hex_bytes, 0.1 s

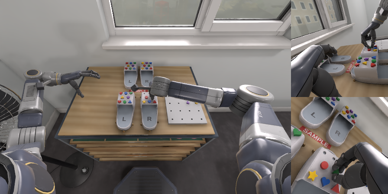R 40 527 417, 0 100 2, 0 -2 100, 5, tips 15 35 125, 24 54 126, 6 56 126, -10 40 66, -22 39 59. L -298 467 434, 65 76 -8, -67 53 -52, 96, tips 15 23 117, 21 -116 118, 4 -117 119, -12 -117 115, -28 -114 95. Base. Head 0 52. Camera 623, 0 79 61, 100 0 0

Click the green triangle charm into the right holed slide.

8038007E6800800800FFF800800800800800800800800800800800800800800800800800800800800800011800800800800800800800800800800800800800800800800800800800800
